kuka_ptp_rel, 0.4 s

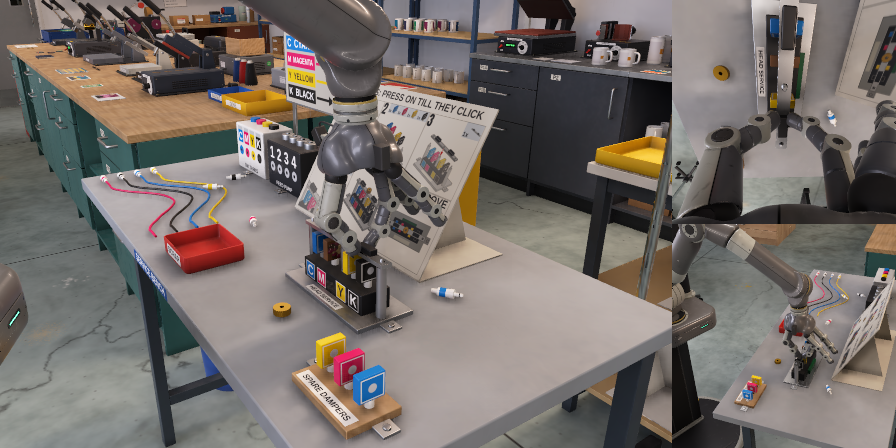R joints -16 28 7 94 -22 64 -17, 604 215 991, 5 2 -100, 91 41 6, 7, tips 0 -17 175, 30 119 161, 0 13 178, -30 119 161. Torso joints 734. Camera 463 -561 1332, 12 92 -37, 99 -14 -2

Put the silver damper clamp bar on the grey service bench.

PTP_REL {A1 0.00, A2 -0.94, A3 0.02, A4 -0.83, A5 -0.50, A6 2.13, A7 -0.81}
GRIP(0.0)
SET_thumb({thumb_x 0.0, thumb_y -0.4, thumb_z 1.5})
SET_index({index_x 0.0, index_y -11.0, index_z 7.0})
SET_ring({ring_x 0.0, ring_y -11.0, ring_z 7.0})
